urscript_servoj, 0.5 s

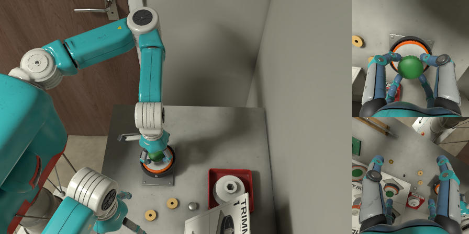R joints 105 33 -68 91 106 -98 -8, 418 -27 1031, 0 0 -100, 0 100 0, 126, tips 0 -73 123, 72 0 123, 0 72 123, -72 0 123. L joints 79 68 -72 121 -88 84 -128, 394 243 879, -1 1 -100, -95 31 1, 55, tips 0 35 122, 34 0 123, 0 -34 123, -34 0 122. Torso joints 368. Camera 657 -174 1830, -22 49 -84, 93 36 -4
servoj([1.8365, 0.5778, -1.1804, 1.5930, 1.8510, -1.7077, -0.1335]) # right
rq_move(0) # right
set_thumb([0.000, -0.073, 0.123]) # right
set_index([0.072, 0.000, 0.123]) # right
set_middle([0.000, 0.072, 0.123]) # right
set_ring([-0.072, 0.000, 0.123]) # right
servoj([1.3783, 1.1835, -1.2644, 2.1192, -1.5379, 1.4747, -2.2322]) # left
rq_move(143) # left
set_thumb([0.000, 0.035, 0.122]) # left
set_index([0.034, 0.000, 0.123]) # left
set_middle([0.000, -0.034, 0.123]) # left
set_ring([-0.034, 0.000, 0.122]) # left
set_torso([0.368])

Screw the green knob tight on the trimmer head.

servoj([1.8355, 0.5767, -1.1812, 1.5929, 1.8501, -1.7068, -0.1333]) # right
servoj([1.3812, 1.1908, -1.2741, 2.1206, -1.5363, 1.4624, -1.0312]) # left
rq_move(135) # left
set_thumb([0.000, 0.037, 0.122]) # left
set_index([0.035, 0.000, 0.123]) # left
set_middle([0.000, -0.036, 0.123]) # left
set_ring([-0.036, 0.000, 0.123]) # left
